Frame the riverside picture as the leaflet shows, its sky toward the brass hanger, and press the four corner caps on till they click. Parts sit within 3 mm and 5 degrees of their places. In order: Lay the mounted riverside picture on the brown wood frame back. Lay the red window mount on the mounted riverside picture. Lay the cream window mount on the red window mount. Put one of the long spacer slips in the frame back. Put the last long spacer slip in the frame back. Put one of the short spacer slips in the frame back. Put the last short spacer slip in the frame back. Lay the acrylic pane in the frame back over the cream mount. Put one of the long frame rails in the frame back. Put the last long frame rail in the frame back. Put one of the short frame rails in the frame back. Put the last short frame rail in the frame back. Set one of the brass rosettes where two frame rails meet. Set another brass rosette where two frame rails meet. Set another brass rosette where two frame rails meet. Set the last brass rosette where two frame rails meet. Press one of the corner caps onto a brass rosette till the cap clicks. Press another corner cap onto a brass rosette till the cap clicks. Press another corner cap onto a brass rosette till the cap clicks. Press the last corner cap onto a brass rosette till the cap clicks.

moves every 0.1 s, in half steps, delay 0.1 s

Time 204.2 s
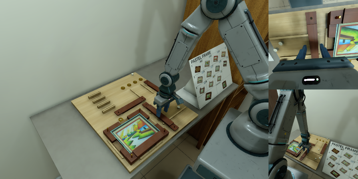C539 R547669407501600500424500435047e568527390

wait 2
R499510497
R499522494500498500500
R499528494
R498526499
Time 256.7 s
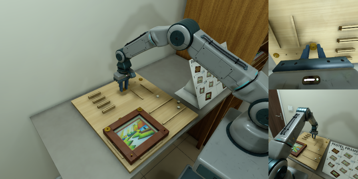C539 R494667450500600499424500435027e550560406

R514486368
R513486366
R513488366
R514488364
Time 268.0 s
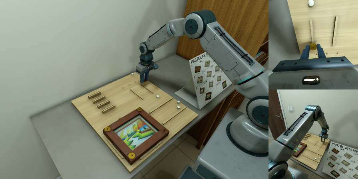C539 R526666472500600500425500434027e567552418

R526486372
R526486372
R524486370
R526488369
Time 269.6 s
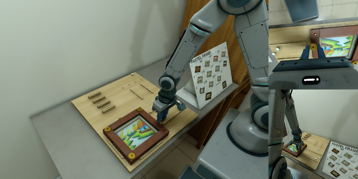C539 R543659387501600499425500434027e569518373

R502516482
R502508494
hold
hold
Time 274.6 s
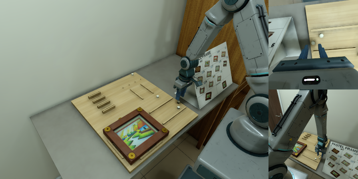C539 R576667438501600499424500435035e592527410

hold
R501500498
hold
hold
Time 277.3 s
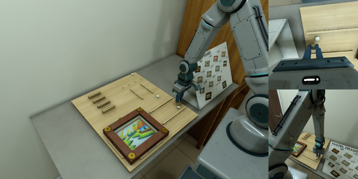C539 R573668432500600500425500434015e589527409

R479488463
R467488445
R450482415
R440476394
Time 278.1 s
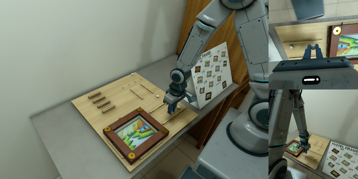C539 R554659397500600500425500434015e575517380

R463488433
R475494458
R481504466
R479516463
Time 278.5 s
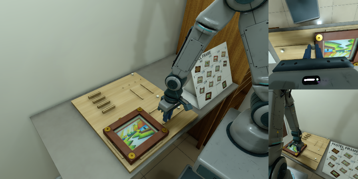C539 R548658386500600499425500434015e572516372

R479520463
R486518474
R493512488
hold
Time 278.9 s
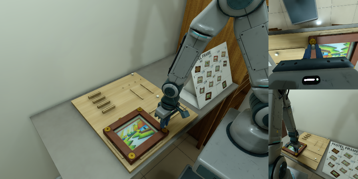C539 R545662381500600499424500434015e568519370

hold
hold
hold
hold
R506502499
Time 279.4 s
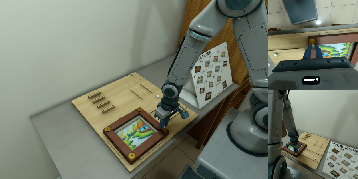C539 R545662381500600499425500434015e567519370

R511504498
R512506496
R509508494
R506508494
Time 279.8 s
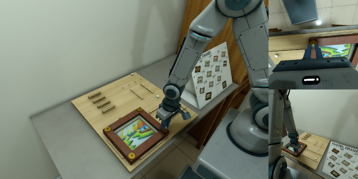C539 R546663380500600499425500434015e567519371

R502506497
R501508498
R500510500
R500514500
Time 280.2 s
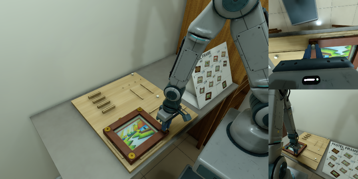C539 R547665379500600499425500434015e566520371

R500516500
R500516500
R500514500
R502514501
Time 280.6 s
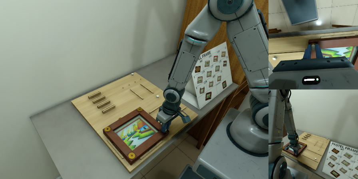C539 R547666379500600500425500434015e564522372

hold
R502508501
R502502501
hold
hold
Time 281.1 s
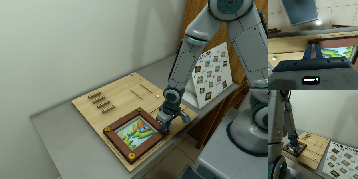C539 R547666379500600499425500434015e564522372

R500500500
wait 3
R500500500500500500514
hold
hold
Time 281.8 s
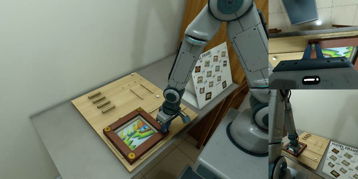C539 R547666379500600500425500434029e564522372

R502488501
R502474504
R505470508
R508476513
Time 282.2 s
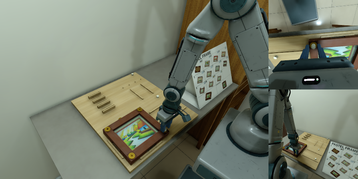C539 R547663380500600500425500434029e568519371

R515480524
R521480537
R521484537
R518492531
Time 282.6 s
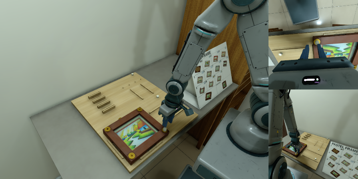C539 R550659384500600500425500434029e572517372

R525502542
R539506566
R554510593
R563510608
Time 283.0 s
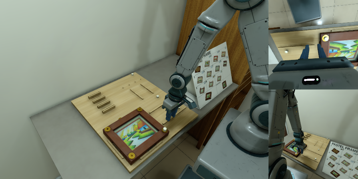C539 R556659396500600499425500434029e578517382

R563510608
R558510597
R541508572501500498500
R527506546
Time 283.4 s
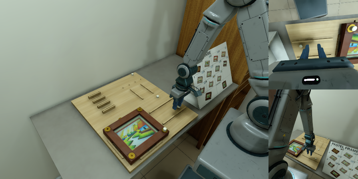C539 R568661416500600499425499434029e586519396

R520512535
R521520537
R520524535
R515520524
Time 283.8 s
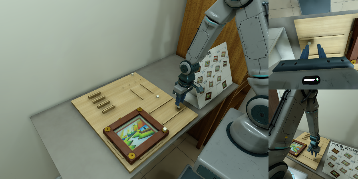C539 R572664423501600499425500434029e588522400

R509522515
R506526509
R504522505
hold
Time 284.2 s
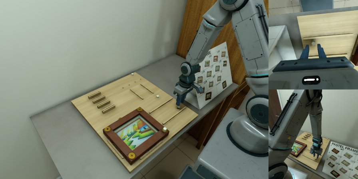C539 R574668427501600499425500434029e588526406

hold
hold
hold
R498506499
R498514496
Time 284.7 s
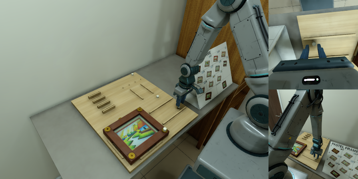C539 R574670427501600499425500434029e587527407

R496524495
R497528498
R498526499
R500520500
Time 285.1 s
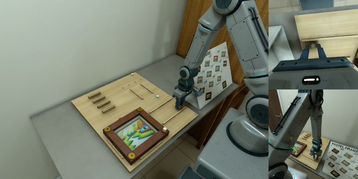C539 R574674426501600499424500434029e585530409

hold
R500504500
hold
hold
hold
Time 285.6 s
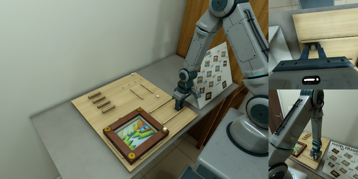C539 R574676426501600499425500434029e583532411

R500500500500500500471
hold
hold
hold
R499492497
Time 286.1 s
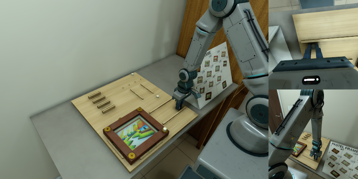C539 R574676426501600499425500434015e583532411

R498478496
R494472494
R492476490
R485476483
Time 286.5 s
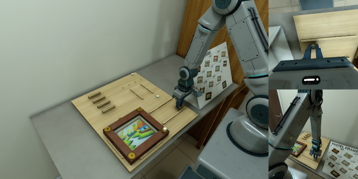C539 R573672425500600500425500434015e584529408

R475470472
R471472467
R476482470
R471490467499500502500
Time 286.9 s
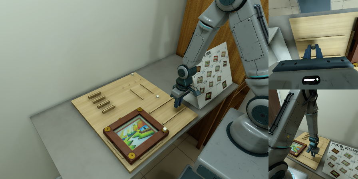C539 R569667420501600500425500434015e583524401

R458492451
R437488428
R420486410
R412484400
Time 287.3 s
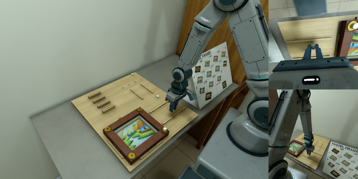C539 R559665409500600499425500434015e578522394

R411484395
R411484395
R410486396
R410486396497500501500
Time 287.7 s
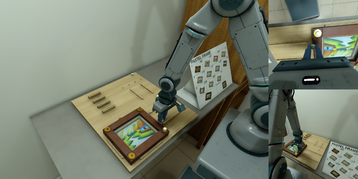C539 R539662386500600500425500434015e565520371

R410484396
R412484397
R413484398
R422486407
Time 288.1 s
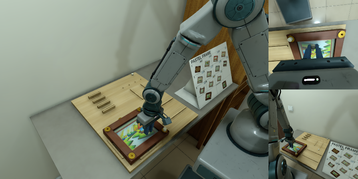C539 R521659365501600499424500435015e560522356

R436488425
R456494447
R470500466
R475508472
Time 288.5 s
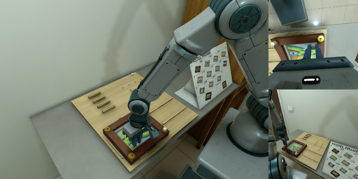C539 R511657354501600499424500435015e558524348

R473518468
R473524468
R481520478
R491512492
